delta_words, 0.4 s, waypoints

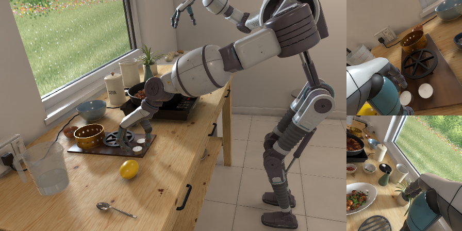R 55 247 1961, 0 100 0, -96 1 -29, 119, tips 21 -14 152, 30 130 154, 6 130 155. L -193 540 906, 1 100 0, 100 -1 3, 50, tips 21 -23 153, 30 -93 155, 6 -94 154. Base. Camera 1461, -4 43 90, 100 10 0

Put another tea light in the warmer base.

R right 0t500500500i500500500m500500500 L right 1 down 10 near 1t500500500i500500500m500500500 B500500500
